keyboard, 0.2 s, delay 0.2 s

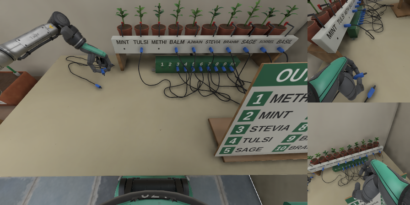R 289 -17 194, -61 76 21, 52 20 83, 14, tips 17 26 106, 17 68 108, 6 43 74, -10 41 66, -22 39 60. L -252 350 423, 0 92 -38, -84 -21 -50, 2, tips 18 -34 106, 18 -57 108, 6 -45 63, -10 -43 56, -22 -42 51. Base. Head 0 43. Camera 409, 0 82 57, 100 0 0

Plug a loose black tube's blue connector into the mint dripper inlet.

L> d3 r7 s1 e8 j3 x2
